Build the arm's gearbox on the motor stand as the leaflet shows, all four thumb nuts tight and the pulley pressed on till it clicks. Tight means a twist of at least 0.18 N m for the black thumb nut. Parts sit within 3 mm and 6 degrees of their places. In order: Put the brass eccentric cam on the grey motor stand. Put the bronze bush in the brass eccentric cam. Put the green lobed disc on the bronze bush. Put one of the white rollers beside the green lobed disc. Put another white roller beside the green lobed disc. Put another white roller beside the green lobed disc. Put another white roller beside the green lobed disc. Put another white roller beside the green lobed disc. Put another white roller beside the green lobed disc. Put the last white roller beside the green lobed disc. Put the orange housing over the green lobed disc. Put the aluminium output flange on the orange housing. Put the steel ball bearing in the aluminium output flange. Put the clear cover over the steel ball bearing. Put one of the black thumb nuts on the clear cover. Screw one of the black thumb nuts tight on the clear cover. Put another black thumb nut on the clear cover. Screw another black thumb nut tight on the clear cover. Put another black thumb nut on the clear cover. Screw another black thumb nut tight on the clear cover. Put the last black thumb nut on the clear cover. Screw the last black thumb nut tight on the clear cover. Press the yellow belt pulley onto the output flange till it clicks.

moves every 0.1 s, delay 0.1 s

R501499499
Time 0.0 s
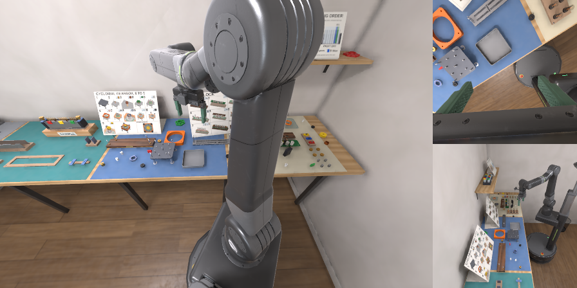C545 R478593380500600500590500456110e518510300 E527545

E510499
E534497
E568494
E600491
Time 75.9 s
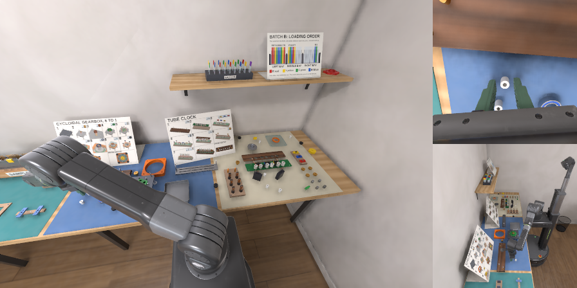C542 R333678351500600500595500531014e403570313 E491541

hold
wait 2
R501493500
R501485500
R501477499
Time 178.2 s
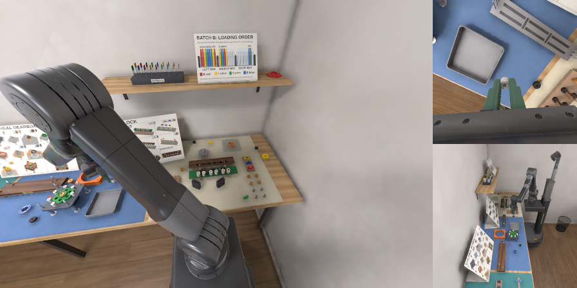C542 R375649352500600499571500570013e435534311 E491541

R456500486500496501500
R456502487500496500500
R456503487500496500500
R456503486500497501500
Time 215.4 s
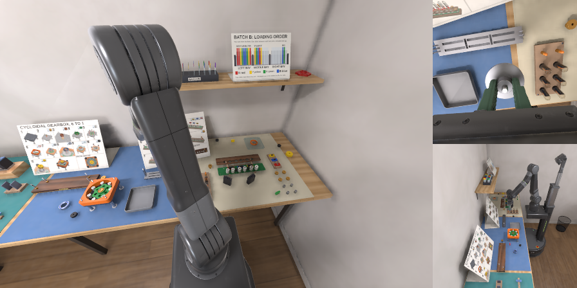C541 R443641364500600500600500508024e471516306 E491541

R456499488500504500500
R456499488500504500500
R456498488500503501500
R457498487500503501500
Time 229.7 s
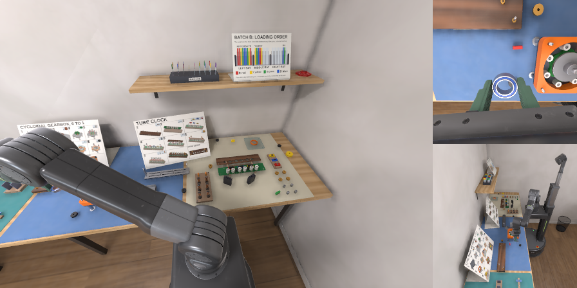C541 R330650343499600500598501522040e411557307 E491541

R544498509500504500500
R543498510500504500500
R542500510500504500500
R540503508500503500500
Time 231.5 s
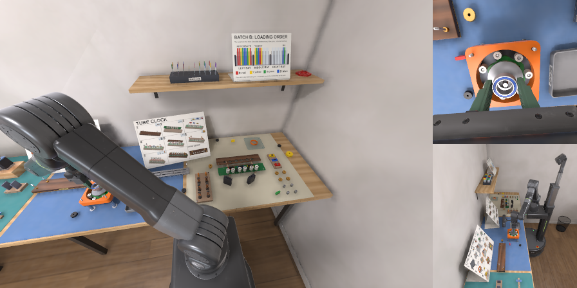C541 R359655341499600500599501514040e423540303 E491541

R501502500
R501502500
R501503499
R501503499
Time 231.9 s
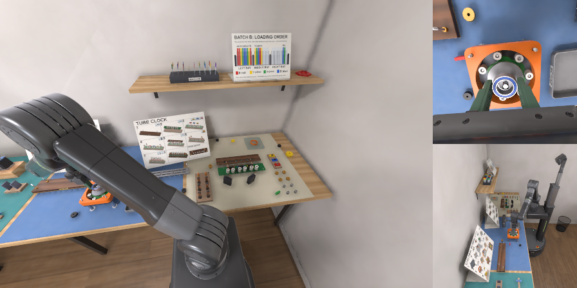C541 R359656341499600500599501514040e423541303 E491541

R501504499
R501499500
hold
hold
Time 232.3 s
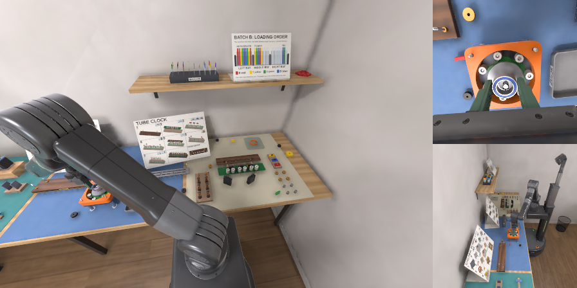C541 R359656341499600500599501514040e423541303 E491541

hold
R501499499
hold
hold
R501500499
R502502499
R502503499
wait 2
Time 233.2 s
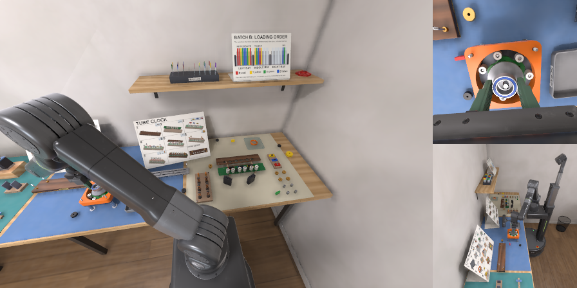C541 R359656341499600500599501514040e423541303 E491541

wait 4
R501502498
R501503499
R501503500
R501502501
hold
R502503502
R503503502
R503502501
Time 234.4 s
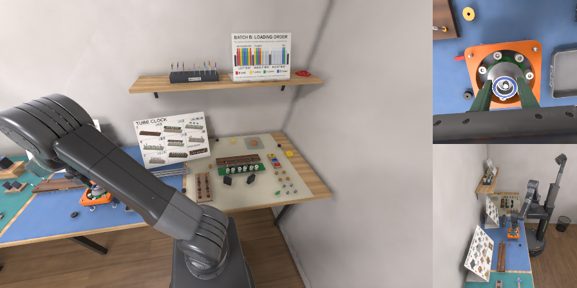C541 R359656341499600500599501514040e422541304 E491541

R503503499
R502502499
R501499501
R501500501
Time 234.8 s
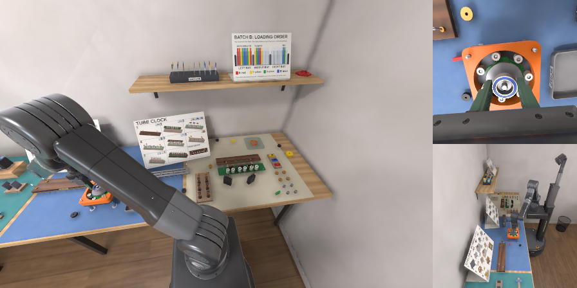C541 R360657341499600500599501514040e423541304 E491541

R501502500
R501503500
R501502500
R501502500
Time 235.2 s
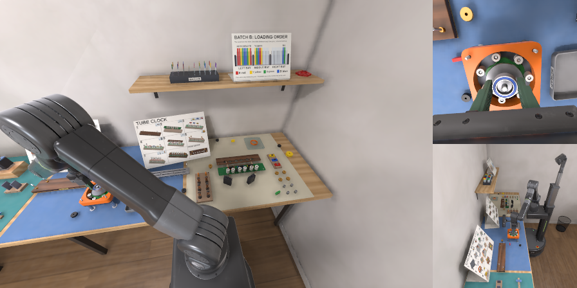C541 R359659341499600500599501514040e422542304 E491541

R501502500
R501503500
R501502500
R501502499
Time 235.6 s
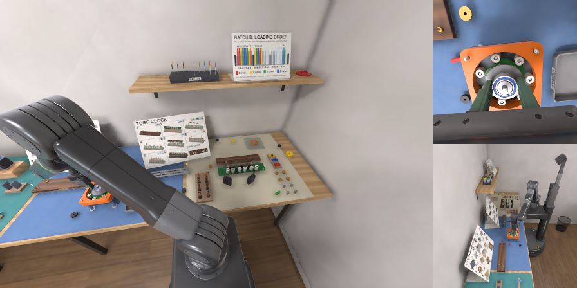C541 R359660341499600500599501514040e421543304 E491541

R501502499
R501503499
R501504500
hold
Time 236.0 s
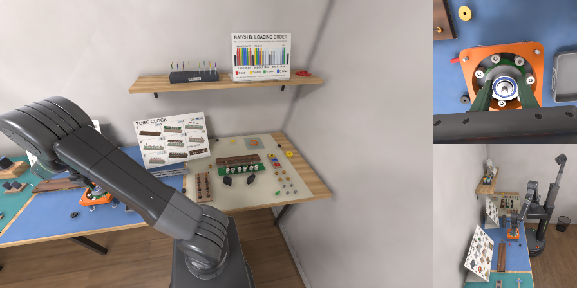C541 R359660341499600500599501514040e421543304 E491541

hold
hold
R501503499
hold
R501499500
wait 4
R501499500500500500514
R501499500500500500512
hold
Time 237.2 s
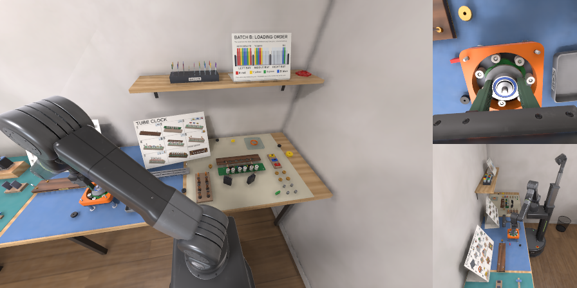C541 R359660341499600500599501514040e421543304 E491541

hold
hold
hold
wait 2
R501493500500500500518
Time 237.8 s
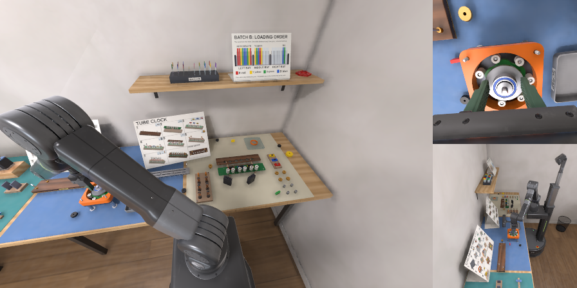C541 R359660341499600500599501514052e421543304 E491541

R501485500
R501476500
R504471500
R516471503
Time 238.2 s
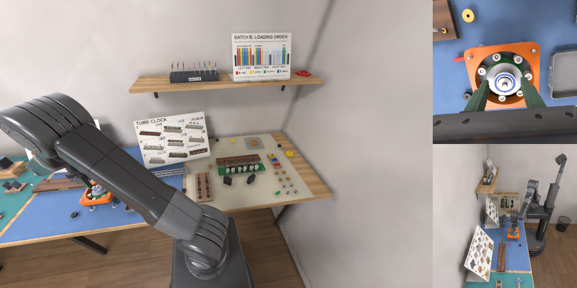C541 R359653342499600500599501514060e425538303 E491541

R530476507
R540485510500501500500
R544494511
R546499511500501500500
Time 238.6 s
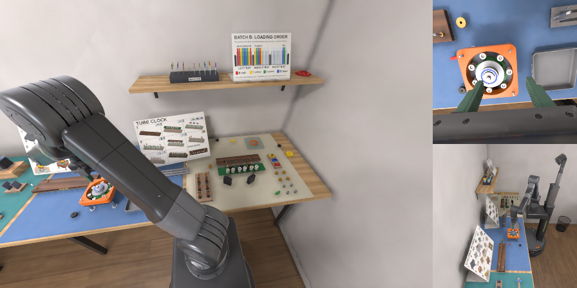C541 R373644345499600500599501513070e437530303 E491541

R547501512
R546501512500501500500
R545500511500502499500
R546499511
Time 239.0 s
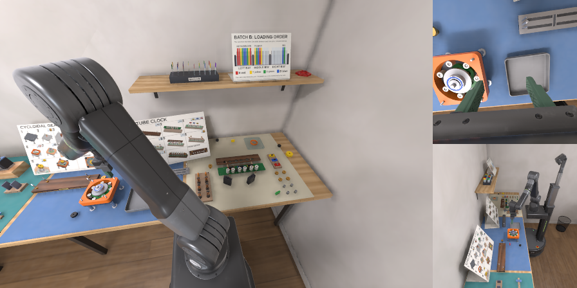C541 R393645350499600500599501511070e447524305 E491541

R546500512
R546500511500501500500
R546499510
R546498510501501500500
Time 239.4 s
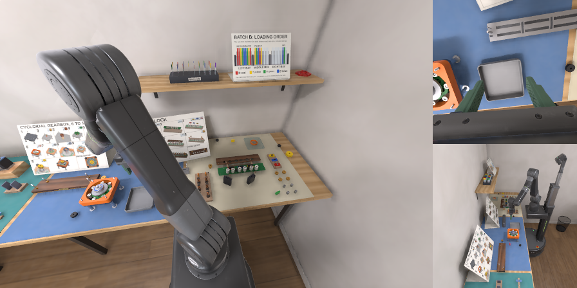C541 R413645355499600500600501510070e457520306 E491541

R546498511
R546499511500501499500
R547500511500502499500
R547499512
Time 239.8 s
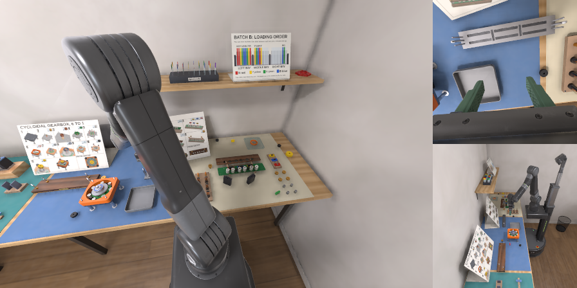C541 R430645360499600500600501509070e465518307 E491541

R547499512500501500500
R546499512
R545500512500501499500
R545500511
